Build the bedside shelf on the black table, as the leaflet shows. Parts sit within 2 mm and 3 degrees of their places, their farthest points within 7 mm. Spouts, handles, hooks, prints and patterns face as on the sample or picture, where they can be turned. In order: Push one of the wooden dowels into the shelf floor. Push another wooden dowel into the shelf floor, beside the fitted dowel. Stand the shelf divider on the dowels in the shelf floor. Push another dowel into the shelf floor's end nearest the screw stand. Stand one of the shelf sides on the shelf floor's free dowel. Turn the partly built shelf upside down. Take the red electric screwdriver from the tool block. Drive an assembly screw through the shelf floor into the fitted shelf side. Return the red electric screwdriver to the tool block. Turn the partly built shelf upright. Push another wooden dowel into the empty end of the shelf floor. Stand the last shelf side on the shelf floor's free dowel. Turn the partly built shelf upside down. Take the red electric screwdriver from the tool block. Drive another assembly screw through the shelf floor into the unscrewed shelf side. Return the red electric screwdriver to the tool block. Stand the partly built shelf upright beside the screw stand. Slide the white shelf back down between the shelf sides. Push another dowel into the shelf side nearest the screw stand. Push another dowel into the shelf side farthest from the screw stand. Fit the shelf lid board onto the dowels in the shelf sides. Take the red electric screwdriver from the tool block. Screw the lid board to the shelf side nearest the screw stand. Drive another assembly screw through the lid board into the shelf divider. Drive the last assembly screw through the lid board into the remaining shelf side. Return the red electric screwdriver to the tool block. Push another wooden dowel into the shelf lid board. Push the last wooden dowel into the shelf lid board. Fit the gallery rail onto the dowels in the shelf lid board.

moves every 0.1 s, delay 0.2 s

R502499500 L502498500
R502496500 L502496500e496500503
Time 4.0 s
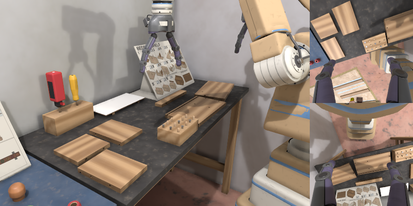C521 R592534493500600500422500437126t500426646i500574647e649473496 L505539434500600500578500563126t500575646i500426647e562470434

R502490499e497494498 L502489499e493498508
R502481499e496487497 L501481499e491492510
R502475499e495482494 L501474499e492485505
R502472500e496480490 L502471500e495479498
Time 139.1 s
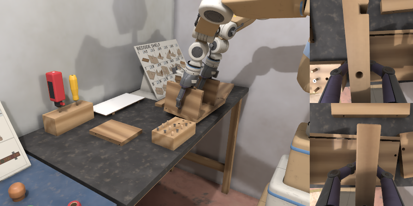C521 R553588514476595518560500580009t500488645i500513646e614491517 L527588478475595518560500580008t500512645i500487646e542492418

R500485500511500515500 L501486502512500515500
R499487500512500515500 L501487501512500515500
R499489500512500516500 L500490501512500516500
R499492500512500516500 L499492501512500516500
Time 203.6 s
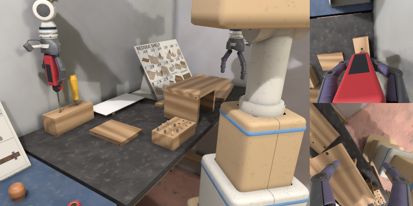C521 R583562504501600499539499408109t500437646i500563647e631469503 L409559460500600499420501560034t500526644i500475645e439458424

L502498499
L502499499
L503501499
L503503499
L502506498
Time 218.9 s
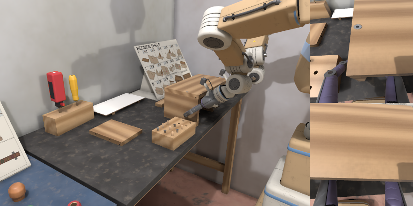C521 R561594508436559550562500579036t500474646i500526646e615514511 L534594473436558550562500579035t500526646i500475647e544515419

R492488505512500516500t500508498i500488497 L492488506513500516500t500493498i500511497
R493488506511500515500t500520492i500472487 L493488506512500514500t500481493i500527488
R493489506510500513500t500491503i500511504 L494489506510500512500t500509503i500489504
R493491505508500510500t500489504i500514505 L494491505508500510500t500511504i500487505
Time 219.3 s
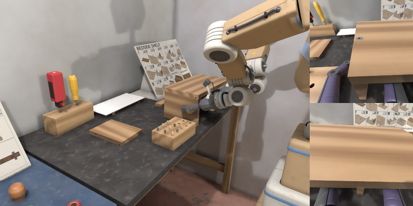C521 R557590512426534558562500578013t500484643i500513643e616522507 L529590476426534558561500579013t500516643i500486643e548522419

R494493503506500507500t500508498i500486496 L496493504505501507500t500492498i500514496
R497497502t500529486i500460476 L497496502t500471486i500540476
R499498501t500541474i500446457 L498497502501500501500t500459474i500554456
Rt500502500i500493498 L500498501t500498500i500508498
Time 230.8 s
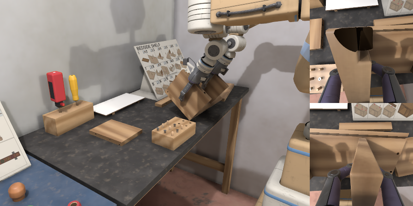C521 R557583512469592525561499579009t500487645i500512646e620499523 L529583477469592525561500579008t500512645i500487646e534502412

R501509500490500487500 L500510498490500487500
R501509500492500490500 L500510499492500489500
R500507501494500493500 L499509499494500493500
R499507502 L498509500497500496500
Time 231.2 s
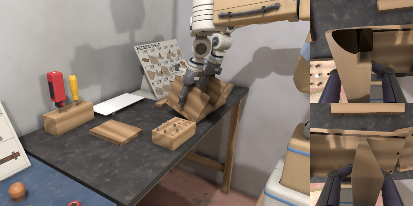C521 R557588512485598513562499579009t500488645i500513646e615500518 L530588477484598513562500579008t500512645i500487646e538502418

R498505503499500499500 L497508501
R497505503 L497508501
R496505503 L496508501
R497505503 L496508501
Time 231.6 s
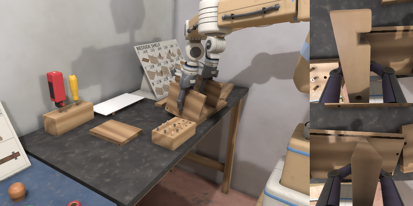C521 R556592513488599510562500579009t500488645i500513646e613503513 L528592478488599510562500579008t500512645i500487646e542504421

R498504502 L497507501
R499501501 L498504500
R500499501 L500502499
R501498500 L500501498
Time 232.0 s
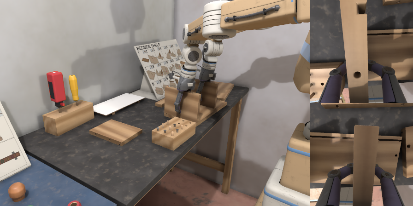C521 R554595515488599510562500579009t500488645i500513646e612505510 L527595479488599510562500579008t500512645i500487646e546506423

hold
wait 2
L501500498
Rt500538473i500449453 L501500498500500500500
R502499500500500500500t500531482i500457468 L501500499t500471482i500543470
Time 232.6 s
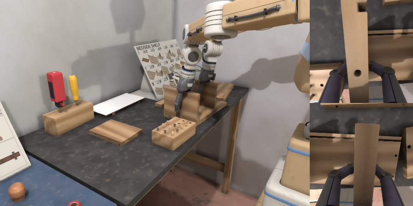C521 R554595515488599510562500579009t500488645i500513646e612505510 L526595479488599510562500579008t500511645i500487646e547506424

R502498500t500511495i500483492 L501499498t500489495i500517493
R502497499t500499500i500501500 L502498498t500501500i500499500
R502493499t500497500i500503500 L503494498t500503500i500497500
R503487498t500496500i500504500 L503488497t500504500i500496500
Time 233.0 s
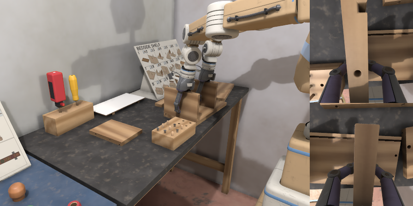C521 R554595515489599509562500579010t500487645i500513646e611505510 L526595479488599509562500579010t500513645i500486646e547506424

R505477497t500489500i500511500 L504477496t500511500i500490500
R507469495500500501500t500489500i500511500 L506468495t500510501
R508460495500501501500t500493500i500507500 L506460493500500501500i500493501
R508456495500503501500 L507455493i500498500e489472492
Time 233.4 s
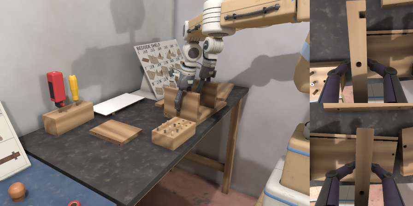C521 R555589514488599510562500579025t500479646i500520647e613500515 L527589479488599510562500579024t500520645i500479646e542501422

R509456495499507500500e502468506 L506453494500501501500e493464495
R511461496497513498500t500504500i500495500e502464501 L505456494e497463497
R512466499495522498500e502466498 L503462496500500500500e500468498
R515477500494529497500t500504500i500495500e502477498 L503473496e503478500
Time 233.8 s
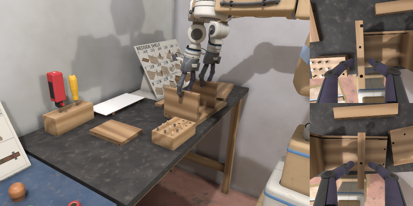C521 R557572513487599510567501574034t500474646i500525647e616487519 L529571477486598511562500578033t500525646i500475646e538487418

R514484502493532496500t500504500i500495500e501482497 L502484499e504487501
R514489503493534496500t500504500i500496500e501485497
R512494502494531496500t500504500e500491497
R511497501495525496500t500504499i500492498e500492497
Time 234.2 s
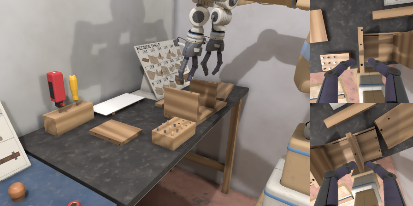C521 R563563513495600505592503540023t500480646i500519647e618478519 L530561477486598511562500578033t500525646i500475646e539481418

R508499500497516497500t500515494i500476489e499496497 L501499498
R505499500499510499500t500505498i500491497e499498498
Rt500497502i500506502e498501498
hold
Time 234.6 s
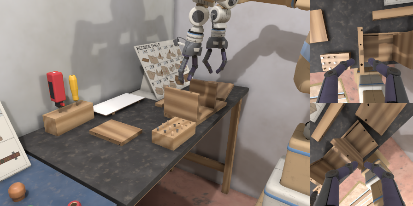C521 R567562514500600500600500509000t500490643i500505642e618475519 L530561477486599510562500578033t500525646i500475646e539481418

Ri500510504
R501499499500500500500
hold
hold
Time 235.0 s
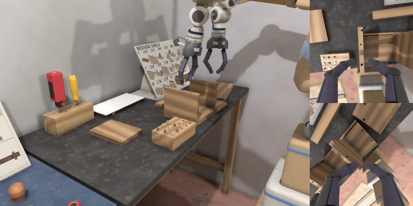C521 R567562514500600500600500506016t500483646i500516647e618475519 L530562477486599510562500578033t500525646i500475646e539481418

hold
R502499498
L501499498
hold
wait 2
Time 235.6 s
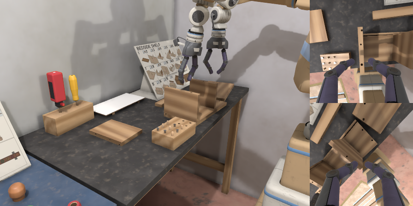C521 R567563514500600500600500506017t500483646i500516647e618475519 L530562477486599511562500578033t500525646i500475646e538481418

B500503500
B500511502
B501522503
B502533504
B502544506
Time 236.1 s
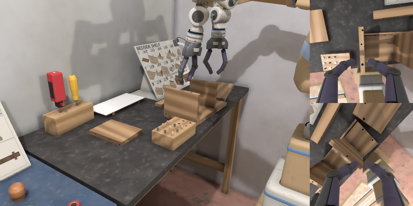C521 R565563512500600499600500507017t500483646i500516647e615475516 L528562475486599510562501578033t500525646i500475646e535481413

L500499497 B502553507
B503561508
R501498497 B503564509
B503567509
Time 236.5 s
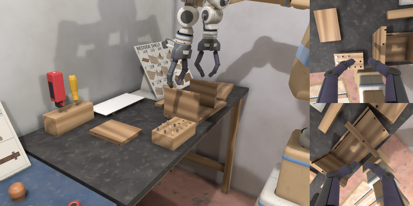C521 R548563492500600500600500509017t500483646i500516647e599475499 L512562454486599510560500580033t500525646i500475646e522481395

B503568509
B503567509
B503562509
B502556508
